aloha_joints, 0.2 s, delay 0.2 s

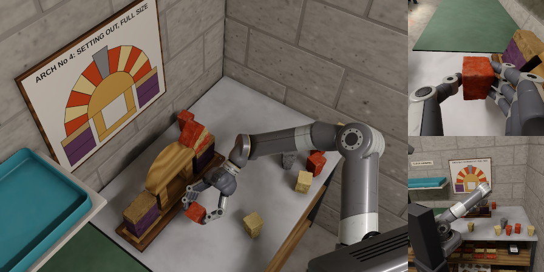R joints 37 57 52 102 -2 65 -49, 526 225 131, -30 79 -54, 91 40 7, 46, tips 0 -36 175, 30 34 178, 0 34 178, -30 34 178. Torso joints 734. Base. Camera -118 476 1376, 59 -25 -77, -40 -92 -1
[0.654, 1.003, 0.907, 1.783, -0.042, 1.136, -0.862, 0.30, 0.000, -0.036, 0.175, 0.030, 0.034, 0.178, 0.000, 0.034, 0.178, -0.030, 0.034, 0.178, 0.734, 0.000, 0.000, 0.000]

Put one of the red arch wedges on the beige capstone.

[0.488, 0.746, 0.895, 1.833, -0.029, 0.982, -0.632, 0.21, 0.000, -0.014, 0.169, 0.030, 0.021, 0.175, 0.000, 0.021, 0.175, -0.030, 0.022, 0.175, 0.734, 0.000, 0.000, 0.000]
